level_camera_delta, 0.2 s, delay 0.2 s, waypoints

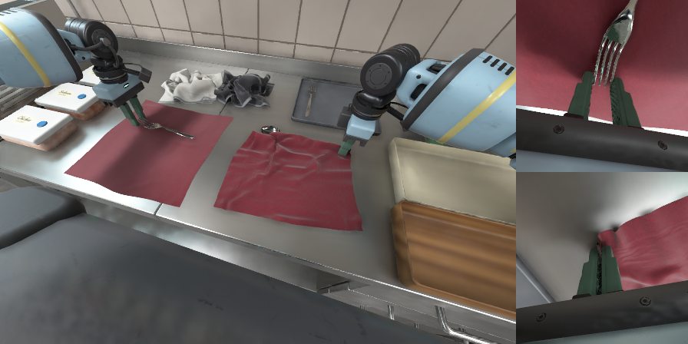R 230 374 343, -1 100 1, -39 0 -92, 2. L -369 374 469, -1 100 -7, -26 -7 -96, 23. Base. Head 17 54. Camera 393, 0 81 58, 100 0 0

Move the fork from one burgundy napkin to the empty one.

R501500501500500499499 L500504499500496500511 B500500500 E499500
